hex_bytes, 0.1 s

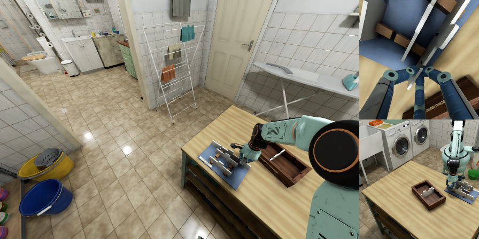R 364 651 327, -1 100 0, 72 1 69, 0, tips 0 -10 146, 4 5 146, -6 5 145. Base. Camera 702, 0 70 72, 100 0 0

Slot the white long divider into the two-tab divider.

7FE801781803828800B6F800800800800800800800800800800800800
